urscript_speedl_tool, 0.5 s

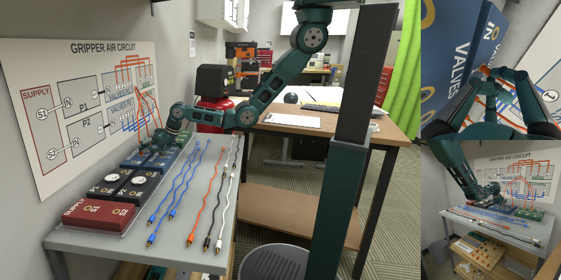R -289 421 974, -86 49 15, -46 -86 21, 17, tips 0 29 106, 6 3 148, -12 7 150. Base. Camera 1350, 0 36 93, 100 0 0

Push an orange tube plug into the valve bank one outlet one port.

speedl(in_tool([0.003, 0.019, -0.011, 0.00, 0.00, 0.00]), a=5)
rq_move(234)
set_thumb([0.000, 0.000, -0.002])
set_index([0.000, 0.000, 0.000])
set_middle([0.000, 0.000, 0.000])
set_base([0.000, 0.000, 0.000])
